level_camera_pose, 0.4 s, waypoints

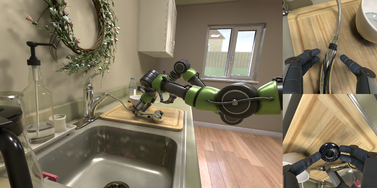R 147 206 853, -19 98 -8, 49 2 -87, 39, tips 0 -28 128, 12 29 131, -12 29 131. L 0 250 784, -40 86 32, 65 2 76, 53, tips 0 36 146, 12 -35 147, -12 -34 147. Camera 468, 1 18 98, 100 -4 0
R537551463481598492549502413039t500500500i500500500m500500500 L500562446460586532565502576053t500500500i500500500m500500500

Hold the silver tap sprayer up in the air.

R537551463481598492549502413025t500503499i500496499m500498499 L500563446460586532565502576046t500496500i500505500m500505500
